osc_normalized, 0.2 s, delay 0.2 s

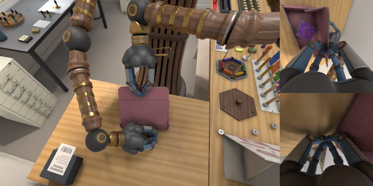R 680 86 29, -38 66 -64, -60 35 72, 4, tips 0 -12 178, 12 -1 177, 0 11 178, -12 0 178. L 571 6 244, 57 13 -81, 40 82 41, 7, tips 0 14 179, 13 0 179, 1 -13 179, -13 1 179. Base. Camera 863 107 728, -50 -18 -85, -26 96 -5

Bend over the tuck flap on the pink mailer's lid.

[0.000, 0.000, 0.000, 0.000, 0.000, 0.000, 1.00, 0.000, 0.000, 0.000, 0.000, 0.000, 0.000, 0.000, 0.000, 0.000, 0.000, 0.000, 0.000, 0.003, 0.001, -0.101, 0.014, -0.046, -0.002, 1.00, 0.000, 0.000, 0.000, 0.000, 0.000, 0.000, 0.000, 0.000, 0.000, 0.008, -0.009, -0.006, 0.000, 0.000, 0.000]
